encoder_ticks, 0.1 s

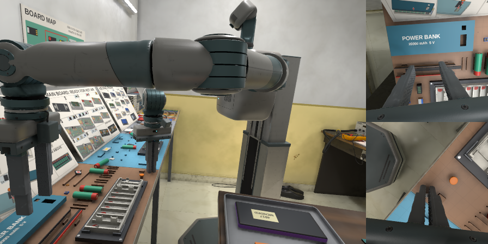R joints 85 -9 -102 88 -94 78 -9, 477 194 13, 0 0 -100, 95 30 0, 7. L joints 89 47 -93 61 -89 86 4, 727 483 96, 0 0 -100, -17 -99 0, 50. Torso joints 722. Base. Camera 533 894 352, -22 -95 -21, -97 21 7
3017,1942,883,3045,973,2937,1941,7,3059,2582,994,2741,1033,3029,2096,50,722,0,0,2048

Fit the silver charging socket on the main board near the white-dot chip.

3031,1945,894,3056,984,2947,1945,0,3059,2582,994,2741,1033,3028,2096,50,722,0,0,2048
